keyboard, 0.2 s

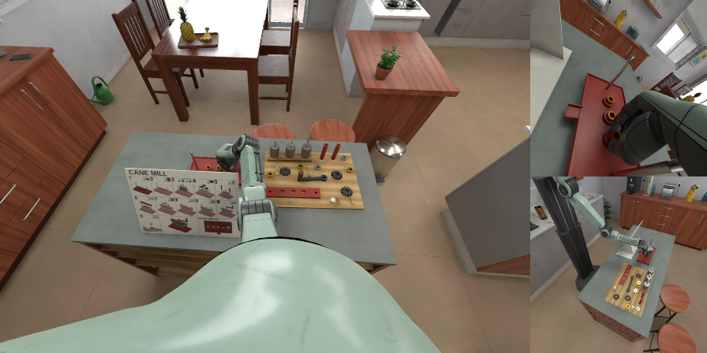R -178 857 637, 0 100 5, -84 -3 54, 12, tips 20 40 148, 31 73 149, 8 69 149, -14 52 67. Base. Head 11 56. Camera 910, 0 83 56, 100 0 0

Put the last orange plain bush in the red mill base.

> f3 x12
